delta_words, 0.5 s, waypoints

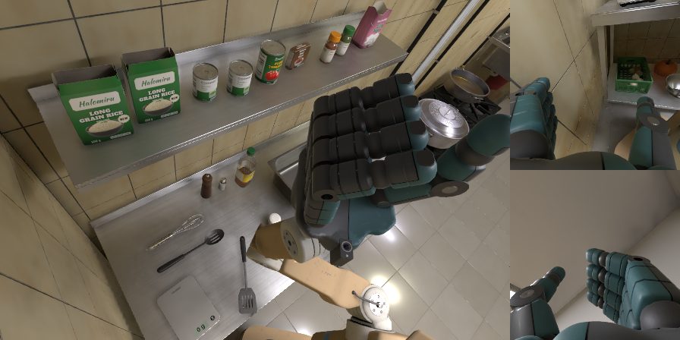R 149 142 159, -6 -100 -3, -99 6 12, 42, tips 0 -72 180, 43 -5 172, 14 -5 172, -14 -5 172, -43 -5 172. L 207 1362 -310, -72 43 54, 64 12 76, 156, tips 0 97 180, 43 -93 183, 14 -93 183, -14 -93 183, -43 -93 183. Camera 2130, 15 81 56, 98 -18 0

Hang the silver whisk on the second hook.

R left 74 up 5 near 70 tipnear 3 ccw 16 tipright 12 open 1t500500500i500501500m500501500r500501500l500501500 L right 0 tipaway 0
